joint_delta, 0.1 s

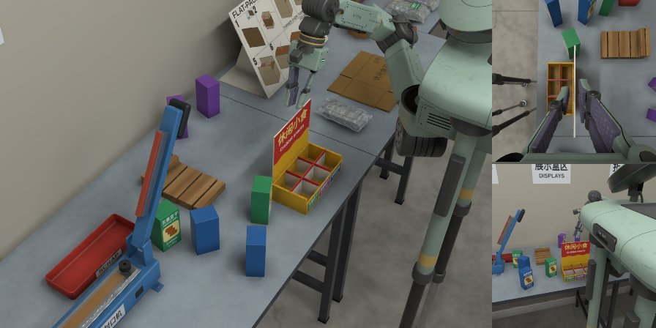R joints 60 96 -48 124 -52 99 -13, 536 80 1065, 0 38 -93, 100 -1 0, 15. Torso joints 617. Base. Camera -69 1310 2098, 38 -63 -68, -85 -53 1

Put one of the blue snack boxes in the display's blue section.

R497507506490507505500500 B500500500
